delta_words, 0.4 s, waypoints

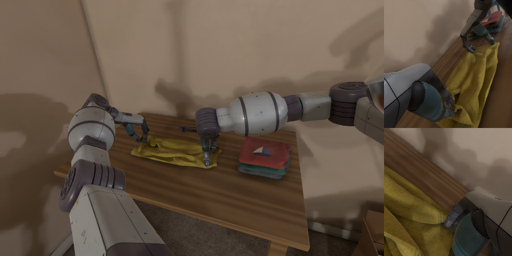R 48 531 740, 0 100 4, 27 -4 96, 82, tips 13 -17 150, 30 88 154, 6 82 154. L -266 486 805, 15 99 8, -87 17 -46, 0, tips 22 -50 154, 30 -68 156, 6 -63 155. Base. Camera 551, -3 48 88, 100 5 0

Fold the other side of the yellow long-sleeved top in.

R down 2 away 1 tipaway 0 open 1t500500500i500501500m500501501 L right 24 down 10 near 6 tipnear 1 cw 5 tipleft 4t502482494i499513495m501506497 B500500500
